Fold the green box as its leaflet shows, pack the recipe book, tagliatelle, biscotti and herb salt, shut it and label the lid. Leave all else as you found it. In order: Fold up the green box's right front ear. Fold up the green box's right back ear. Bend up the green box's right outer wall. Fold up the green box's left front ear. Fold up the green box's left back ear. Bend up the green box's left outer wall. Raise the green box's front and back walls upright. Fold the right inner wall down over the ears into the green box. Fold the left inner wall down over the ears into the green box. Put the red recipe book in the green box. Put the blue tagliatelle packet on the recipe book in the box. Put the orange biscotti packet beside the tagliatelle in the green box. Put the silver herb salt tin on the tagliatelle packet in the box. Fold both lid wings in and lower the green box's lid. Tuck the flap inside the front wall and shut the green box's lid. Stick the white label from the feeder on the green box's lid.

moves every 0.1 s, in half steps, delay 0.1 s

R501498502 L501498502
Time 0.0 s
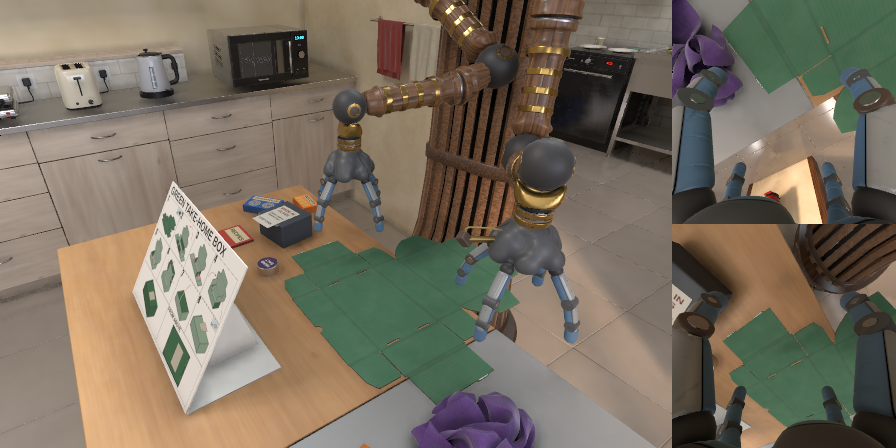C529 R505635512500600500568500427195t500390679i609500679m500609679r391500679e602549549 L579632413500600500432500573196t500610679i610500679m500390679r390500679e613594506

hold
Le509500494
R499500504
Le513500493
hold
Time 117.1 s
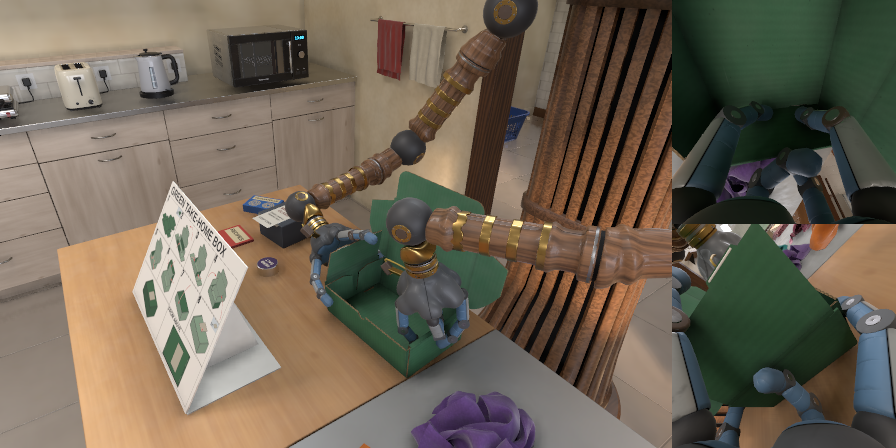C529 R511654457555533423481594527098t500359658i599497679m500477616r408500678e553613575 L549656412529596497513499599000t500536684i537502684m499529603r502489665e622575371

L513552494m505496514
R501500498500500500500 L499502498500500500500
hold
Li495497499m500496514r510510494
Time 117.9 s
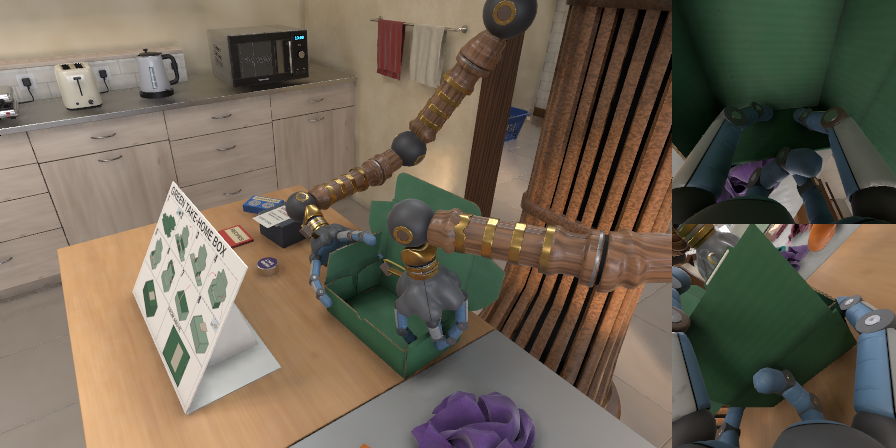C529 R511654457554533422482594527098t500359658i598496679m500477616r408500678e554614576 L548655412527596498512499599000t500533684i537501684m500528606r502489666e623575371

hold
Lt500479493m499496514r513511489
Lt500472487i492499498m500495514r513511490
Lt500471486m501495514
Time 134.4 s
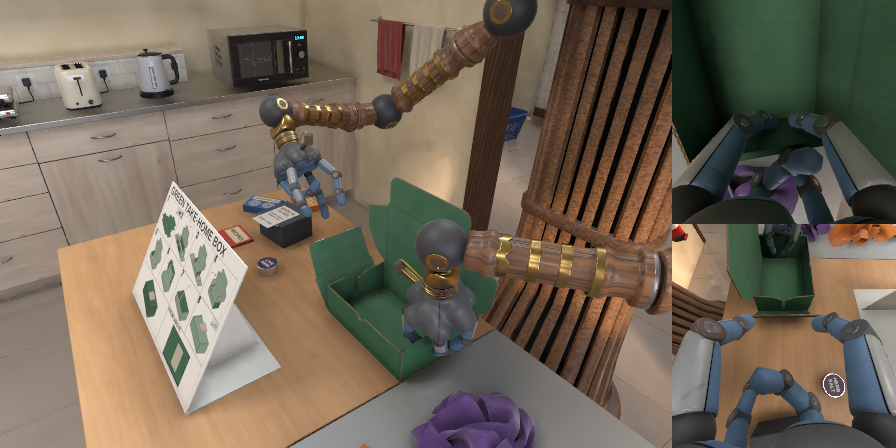C529 R484625497538572442413549504022t500432684i565500684m500474613r447500684e538592601 L547656410513597519521478595000t500523683i523498683m496528610r503487665e638580367

Rt500510496i496500498r513500499
Rt500507497i495500498r512500499
Ri495500497r511500498
Ri495500497r513500497
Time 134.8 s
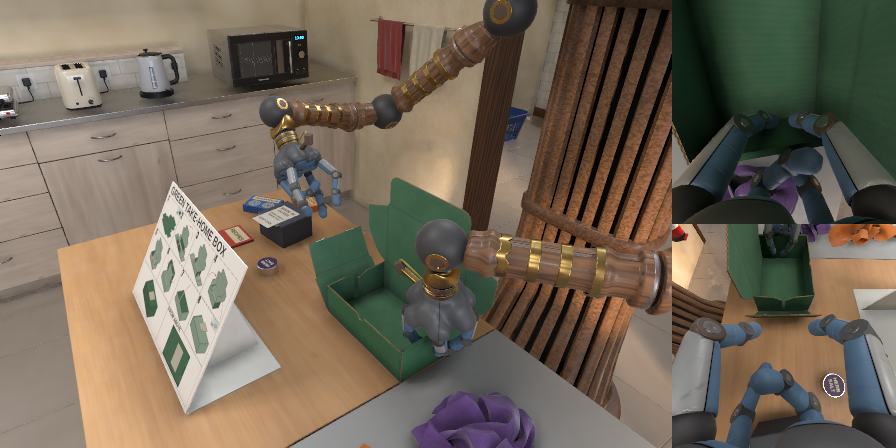C529 R484625497538572442413549504009t500445679i558500681m500474613r463500683e538592601 L547656410513597519521478595000t500523683i523498683m496528610r503487665e638580367

Rr513500497
Rr512500497
Rr512500497
Rr512500496
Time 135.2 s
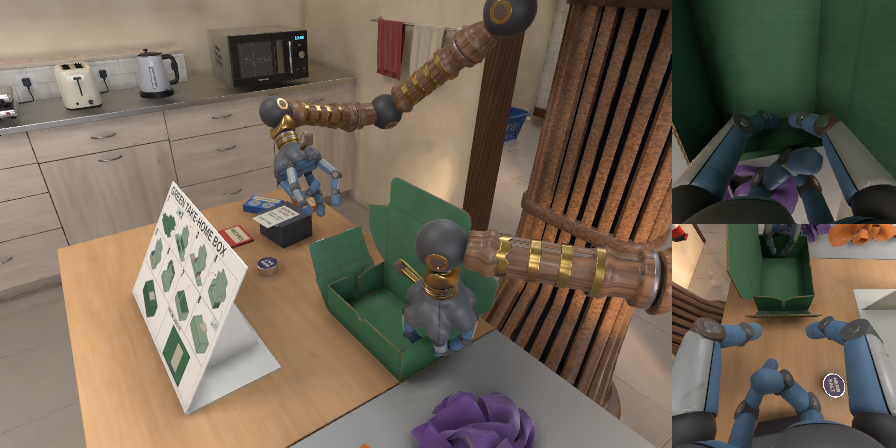C529 R484625497538572442413549504009t500445679i555500679m500474613r476500679e538592601 L547656410513597519521478595000t500523683i523498683m496528610r503487665e638580367

Rr512500496
Rr512500495
Rr512500495
Rr511500494
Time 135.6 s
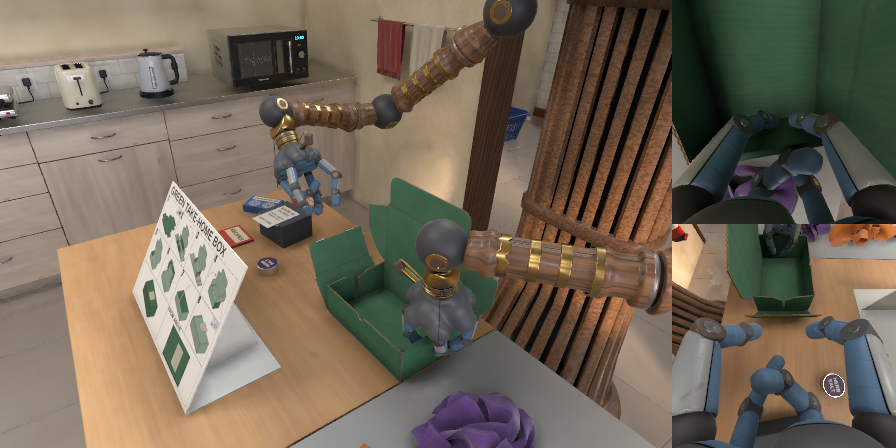C529 R484625497538572442413549504009t500446679i555500679m500474613r490500675e538592601 L547656410513597519521478595000t500523683i523498683m496528610r503487665e638580367

Rr511500494
R502500499r510500494
R509520487495500497500
R521550472488500493500
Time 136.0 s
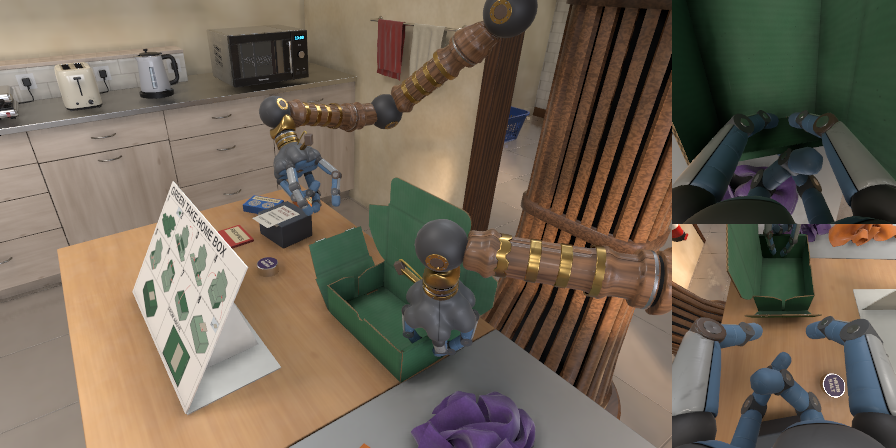C529 R484625496538572442413549503009t500446679i555500679m500474613r502500668e538592601 L547656410513597519521478595000t500523683i523498683m496528610r503487665e638580367

R525572469485500491500e528538474
R519580476e523530477
R514574482495502497500e519524476
R517564477495502497500e514522476
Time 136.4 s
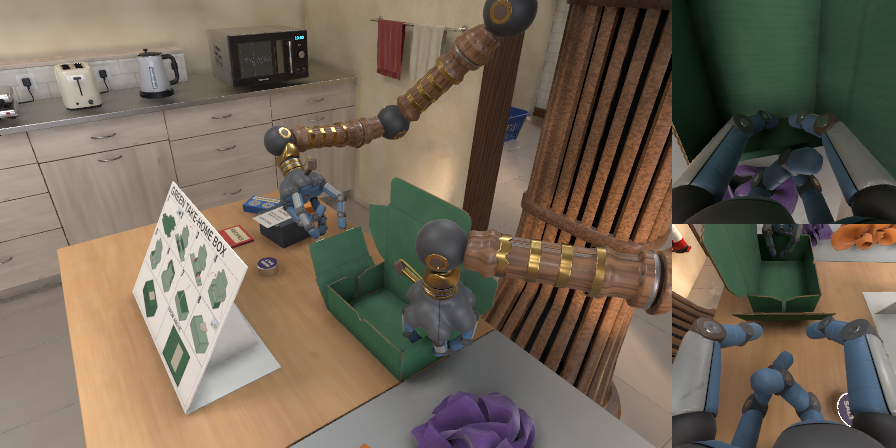C529 R488641490542565436416554499009t500446679i555500679m500474613r505500666e543600596 L547656410513597519521478595000t500523683i523498683m496528610r503487665e638580367

R520540468495500497500
R529512455493500496500
R536494447498500501500
R538486442508500506500
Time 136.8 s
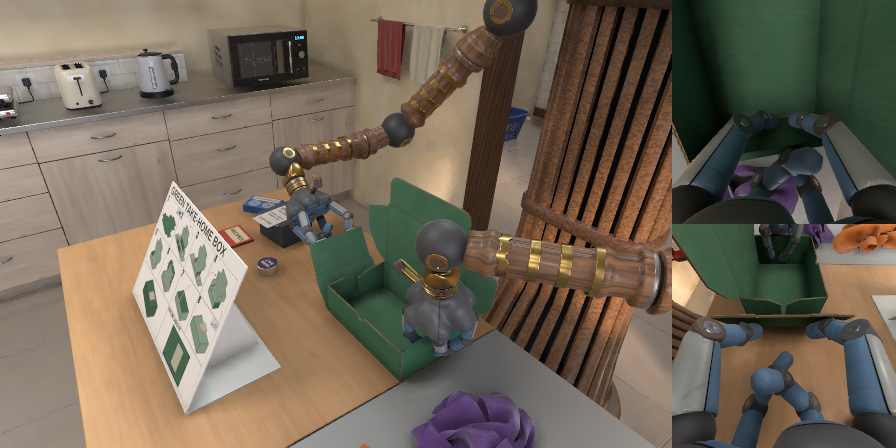C529 R493648482544560433417556497009t500446679i555500679m500474613r505500666e547604591 L547656410513597519521478595000t500523683i523498683m496528610r503487665e638579367

R538484442510500506500e494502485
R538486442t500501499e495504483
R535496445t500502498e501508479
R532508450t500502498e502510477
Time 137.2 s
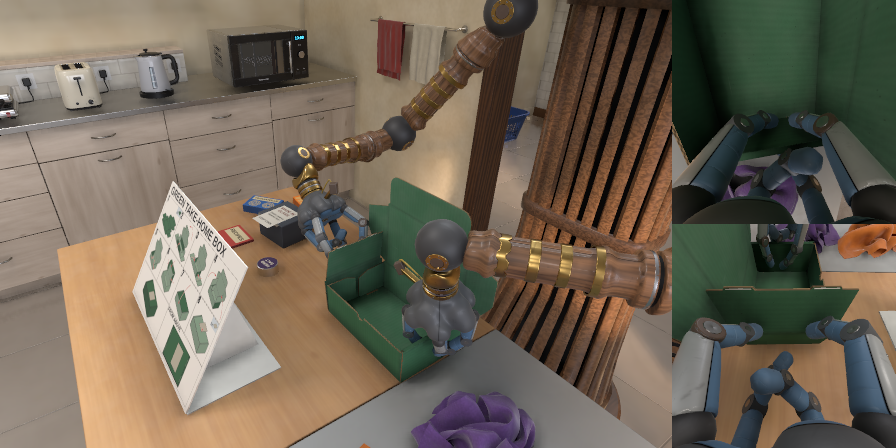C529 R502645469542565436416554499008t500446678i555500679m500474613r505500666e547606588 L547656410513597519521478595000t500523683i523498683m496528610r503487665e638580367

R527518462e505510480
R521528470t500500501i501500501
R515528479t500498502i502498503
Rt500497502
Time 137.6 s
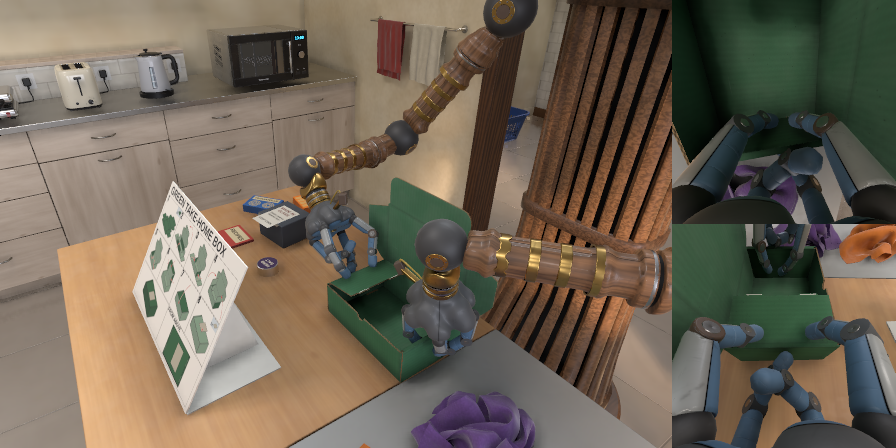C529 R506649462541564435416554499007t500448677i555499678m500474613r505500666e549608584 L547656410513597519521478595000t500523683i523498683m496528610r503487665e638579367

Rt500497502i500500502r499500502
Rt500497502i498502501r498500504
Rt500499502i497504500
R507504494507500504500t500501500i495505497r497499504
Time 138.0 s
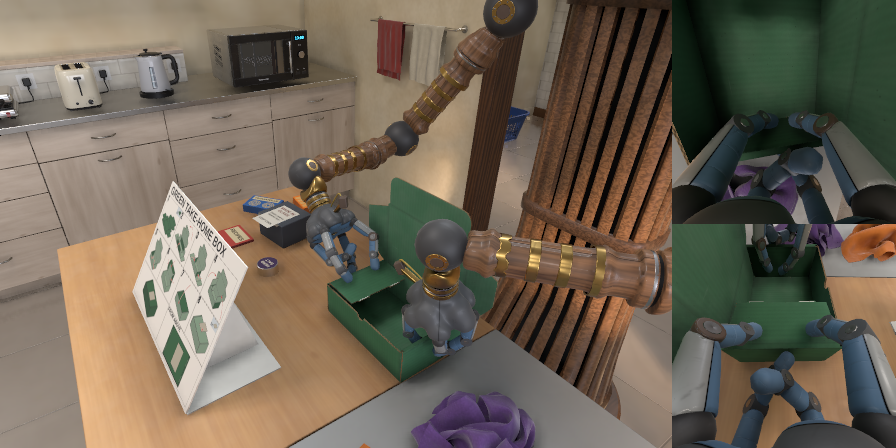C529 R506650462542564435416554499010t500445680i557498681m500474613r506501666e549609583 L547656410513597519521478595000t500523683i523498683m496528610r503487665e638580367

R509504494523498510500t500503498i497507497r496497504
R509506494539498513500t500504497i498508497r495496504
R508506492545498515500
R510508491545496515500t500499501i497500501r497497502e428450471
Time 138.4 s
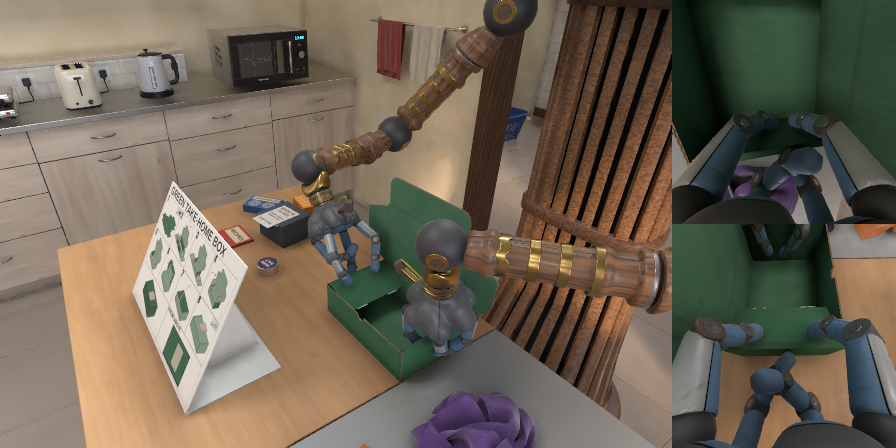C529 R507651462537578449412547508007t500448678i557501678m500474613r507502666e543605583 L547656410513597519521478595000t500523683i523498683m496528610r503487665e638580367

R513508493545496515500i496498502r496495502e428448461
R511510493545496513500t500497501i494497502r495493502e433450450
R511508493545494513500i491500501r494490503e435452436
R513508494545492513500i488504499r495489503e441452427
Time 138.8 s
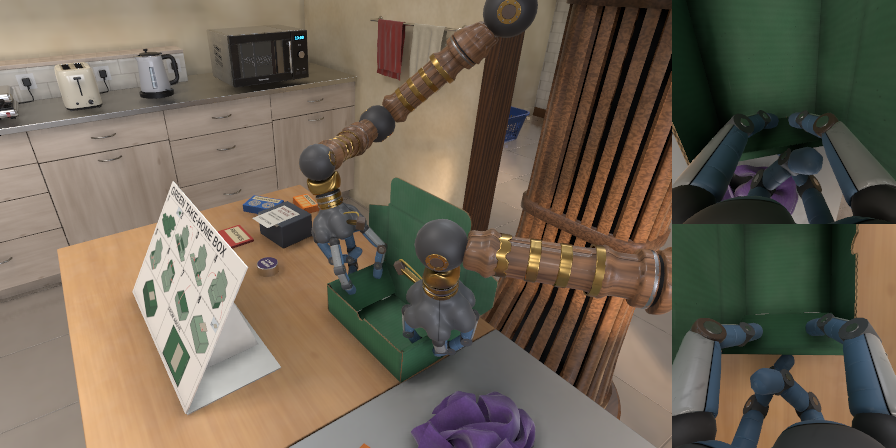C529 R507652462528593478407532518009t500446679i557496680m500474613r503502667e529594576 L547656410513597519521478595000t500523683i523498683m496528610r503487665e638579367

R511508495545492513500i488507497r499489501e448452421
R511508495543494513500e457456416
R511508493538494517500
R509508494531494517500i505501500r507502496
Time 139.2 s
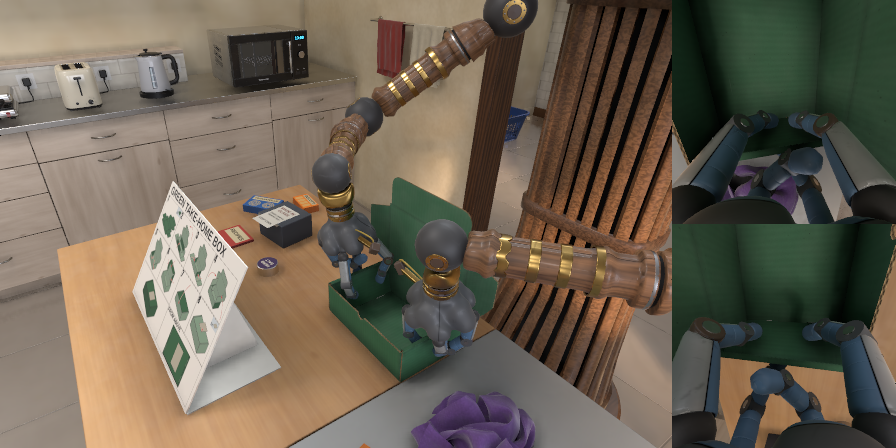C529 R508653462517598509403515521009t500445679i550498679m500474613r498499670e518584560 L547656409513597519521478595000t500523683i524498683m496528610r503487665e638579367

R506508498519496509500i510504501r510502495
Ri513506500r510502495
Ri512508500r510499494
Ri506507500r511495492
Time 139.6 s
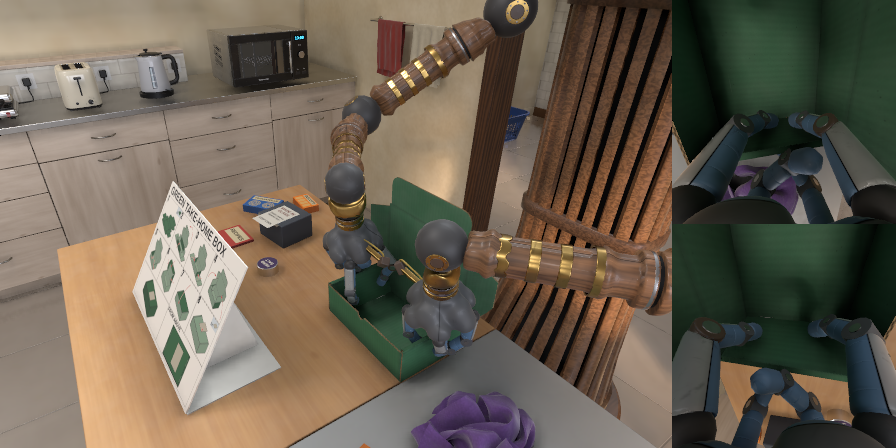C529 R509654462511597520402507519009t500445679i560500679m500474613r500503670e515581552 L547656409513597519521478595000t500523683i524498683m496528610r503487665e638579367

Rt500512502i492502502r513494489
Rt500508504i491499502r513494489
Rt500508505i491498502
Rt500508504i495499501
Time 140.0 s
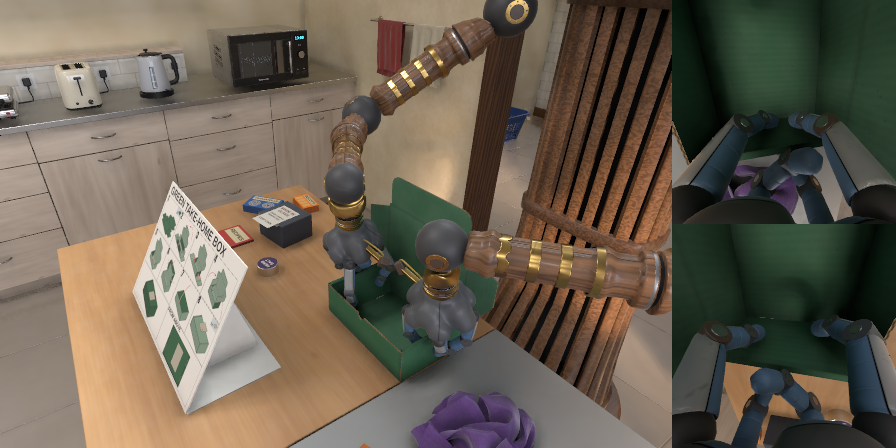C529 R509654462511597520402507519005t500450682i561502681m500474613r501503669e515581552 L547656409513597519521478595000t500523683i524498683m496528610r503487665e638579367

Rt500509503i498501500
Rt500509502
Rt500510502i499501501r514493489
hold
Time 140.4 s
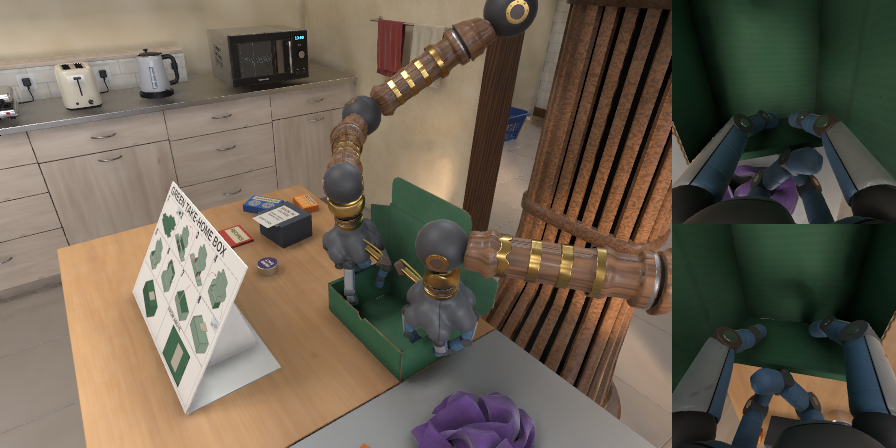C529 R509653462513597520402508520003t500452688i559502682m500474613r499504670e515581551 L547656409513597519521478595000t500523683i524498683m496528610r503487665e638579367

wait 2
Ri498501501
Ri497501501
Ri496501501
Rt500531491i483498497r512495491
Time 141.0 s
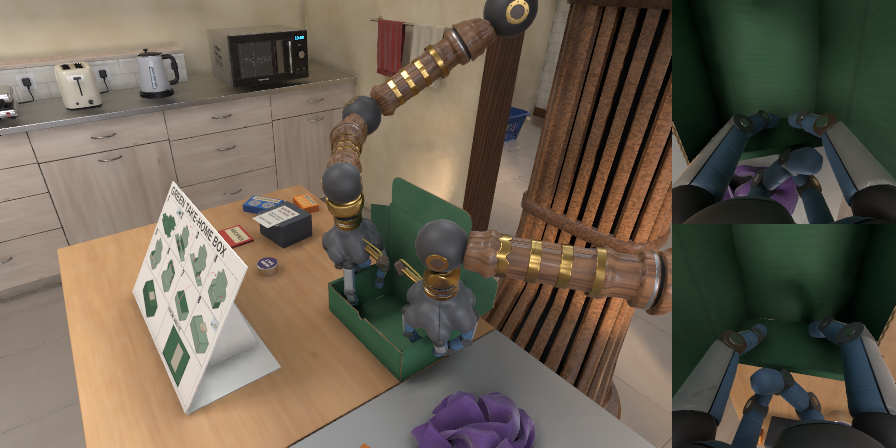C529 R509653462513597520403509521002t500452689i558502683m500474613r499504671e515581551 L547656409513597519521478595000t500523683i524498683m496528610r503487665e638579367

Rt500532490i487498498r514494489
R499506502502498506500t500532490i490498499
Rt500532488i502501501r512489490
R493504506t500532487i506502501r511486492
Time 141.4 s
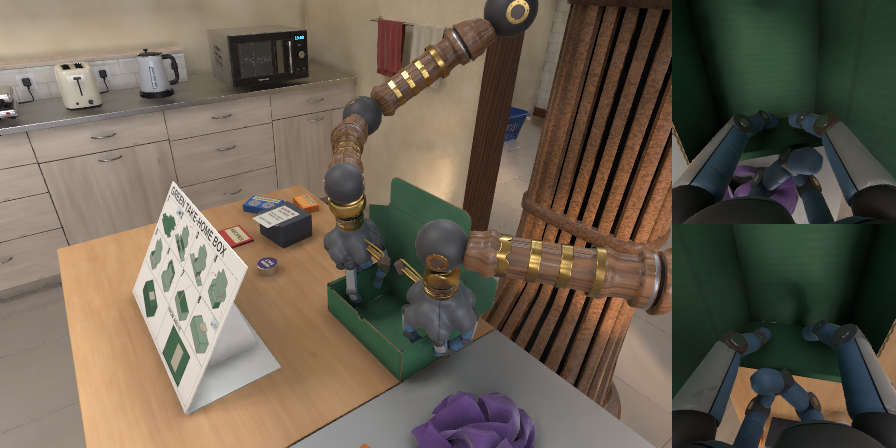C529 R510653462513597519403509521000t500459687i549500683m500474613r499510670e516581551 L547656410513597519521478595000t500523683i524498683m496528610r503487665e638580367

Rt500532487i505502501r509484494
Rt500532486i490499498r513487491 Lt500487493m505497505
Lt500483492m505495508
Lt500479490m505495510
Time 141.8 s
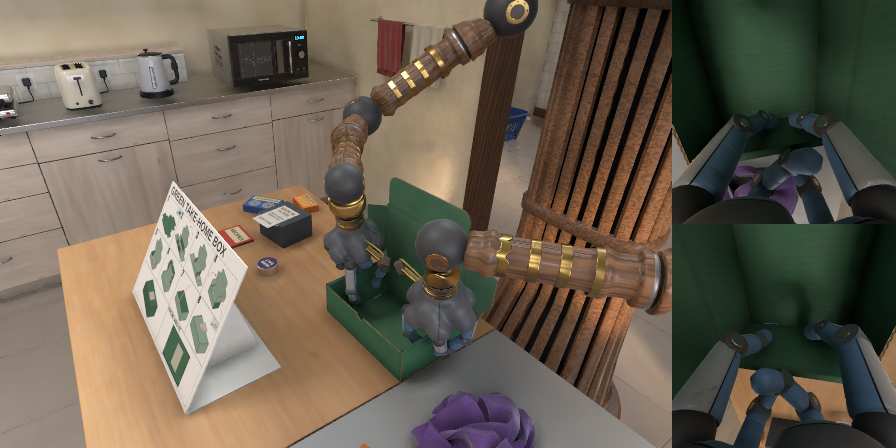C529 R510653462513597519403508521000t500463686i549501683m500474613r501513669e516581551 L547656410512597519520478595000t500524683i524498683m497527609r503487665e638580367

Rt500524492 Lt500475488m505495512
Rt500526490i497501499 L505516503499504496500m505495514
Rt500528488r511484492 Lt500475488
Rt500530486i498502499 L504516501
